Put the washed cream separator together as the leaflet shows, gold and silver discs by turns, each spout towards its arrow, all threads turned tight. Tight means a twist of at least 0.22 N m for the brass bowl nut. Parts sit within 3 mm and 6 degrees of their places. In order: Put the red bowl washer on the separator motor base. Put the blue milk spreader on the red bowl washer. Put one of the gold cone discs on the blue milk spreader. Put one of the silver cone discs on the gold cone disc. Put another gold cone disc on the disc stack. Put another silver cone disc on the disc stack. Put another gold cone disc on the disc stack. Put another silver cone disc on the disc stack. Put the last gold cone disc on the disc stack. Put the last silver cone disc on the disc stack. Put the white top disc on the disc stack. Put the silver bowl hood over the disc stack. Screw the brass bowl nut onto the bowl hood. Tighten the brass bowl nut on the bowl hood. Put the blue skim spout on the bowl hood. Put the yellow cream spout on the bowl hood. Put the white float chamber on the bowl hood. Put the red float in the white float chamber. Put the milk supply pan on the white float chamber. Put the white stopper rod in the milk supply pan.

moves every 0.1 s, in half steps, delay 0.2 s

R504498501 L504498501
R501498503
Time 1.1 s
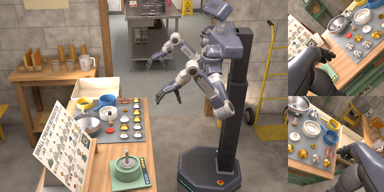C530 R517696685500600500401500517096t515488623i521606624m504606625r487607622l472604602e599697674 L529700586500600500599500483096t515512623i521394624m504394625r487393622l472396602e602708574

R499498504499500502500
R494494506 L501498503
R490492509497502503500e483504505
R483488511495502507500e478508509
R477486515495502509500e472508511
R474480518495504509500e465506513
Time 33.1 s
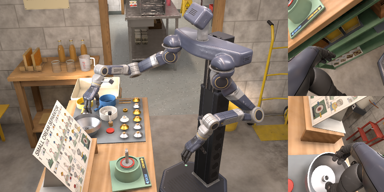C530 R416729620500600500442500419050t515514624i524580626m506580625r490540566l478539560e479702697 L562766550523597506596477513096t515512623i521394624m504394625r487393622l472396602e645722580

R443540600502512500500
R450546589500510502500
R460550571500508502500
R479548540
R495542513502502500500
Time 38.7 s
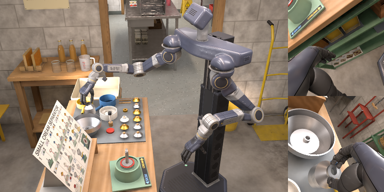C530 R405738657499600500431500427026t515526624i524566625m507567625r490543556l478542551e489706710 L562766550523597506596477513096t515512623i521394624m504394625r487393622l472396602e645722580

R606436531e555510541
R604426511m500491496e538500531
R600424483e520492523
R596430455e499486512
R584448426e477486495
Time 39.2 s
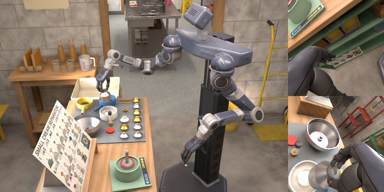C530 R432720666499600500431499427025t515526624i524567626m506567625r490543556l478542551e504709722 L562766550523597506596477513096t515512623i521394624m504394625r487393622l472396602e645722580

R567470400e456488476
R544496383e443490461
R523518378e440496448
R503538382e448504439
R488552389e457510435
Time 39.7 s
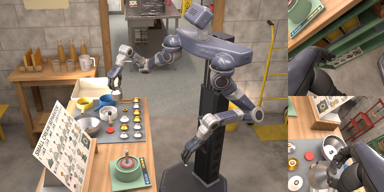C530 R451710645500600500431500427025t515526624i524566626m506566625r490543556l478542551e497706719 L562766550523597506596477513096t515512623i521394624m504394625r487393622l472396602e645722580

R474562396498500502500e467514435
R462568404e473514437
R451572414t501519495m500491497e478512440
R445580422e484512441
R452584440e494516452
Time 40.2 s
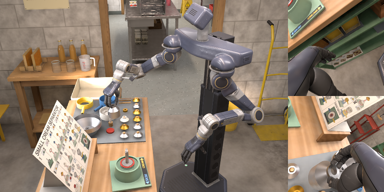C530 R447725615500600500431500427025t515526624i524566626m506566625r490543556l478542551e485708702 L562766550523597506596477513096t515512623i521394624m504394625r487393622l472396602e645722580

R469584463e509524469
R485574484e516526485
R495558497e517522496
R499536504
R502516502
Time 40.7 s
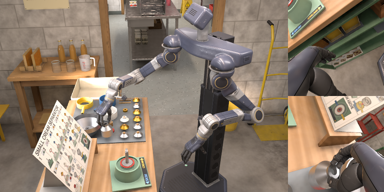C530 R436746601500600500432500427025t515526624i524566626m506566625r490543556l478542551e484712691 L562766550523597506596477513096t515512623i521394624m504394625r487393622l472396602e645722580

R500502502
hold
hold
hold
R503502503501500506500
R503504503501500513500
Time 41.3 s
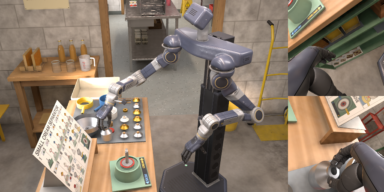C530 R436751601499600500431499427025t515526624i524566626m506566625r490543556l478542551e486714691 L562766550523597506596477513096t515512623i521394624m504394625r487393622l472396602e645722580

R504506501
R502506500501500504500
hold
hold
hold
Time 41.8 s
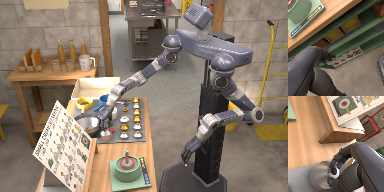C530 R436753601493600500432496427025t515526624i524566626m506566625r490543556l478542551e488716691 L562766550523597506596477513096t515512623i521394624m504394625r487393622l472396602e645722580

Rt501510498i499494499m500495499
Rt500501500i500500501m500499500
Rt500499500i500501500m500502500
Rt500498500i500503500m500503500
Rt500497499i500504499m500504499
Rt500493500i500508500m500507500r500499502l500499501
Rt500492500i500509499m500509500r500498505l501497503
Rr500499503l501498505
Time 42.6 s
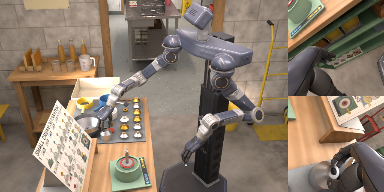C530 R436753601493600501432496427033t515522624i524571626m506571625r490543556l478542551e488716691 L562766550523597506596477513096t515512623i521394624m504394625r487393622l472396602e645722580

Rm500503500r500498506l500499503
Rr500499505l500500502
Rr500499505l500500502
Rr500500502
R502492500r500500501l501500502
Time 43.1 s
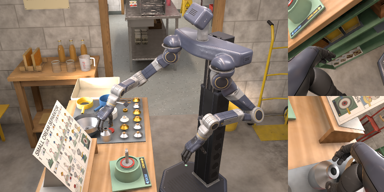C530 R436753601493600501432496427048t515515624i524579625m506578625r490540564l478539556e488716691 L562766550523597506596477513096t515512623i521394624m504394625r487393622l472396602e645722580

R502478500r500500501
R502466500l500500502
R502464500
R502472500l500500501
hold
